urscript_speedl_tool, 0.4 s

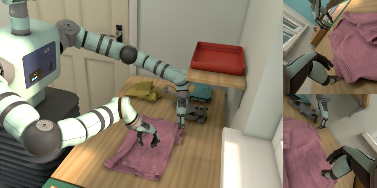R 38 640 686, 0 100 0, 100 0 4, 27, tips 12 19 105, 18 59 105, 3 59 105. L 196 669 851, 13 99 -2, 13 0 99, 27, tips 12 -20 105, 18 -59 106, 3 -60 105. Base. Camera 723, 1 52 86, 100 -2 0

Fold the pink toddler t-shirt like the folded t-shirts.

speedl(in_tool([-0.137, 0.053, 0.057, 0.00, -0.01, 0.55]), a=5) # right
rq_move(168) # right
set_thumb([0.000, 0.000, 0.000]) # right
set_index([0.000, 0.000, 0.000]) # right
set_middle([0.000, 0.000, 0.000]) # right
speedl(in_tool([0.000, -0.020, 0.020, 0.00, 0.00, 0.00]), a=5) # left
rq_move(170) # left
set_thumb([0.000, 0.000, 0.000]) # left
set_index([0.000, 0.000, 0.000]) # left
set_middle([0.000, 0.000, 0.000]) # left
set_base([0.000, 0.000, 0.000])
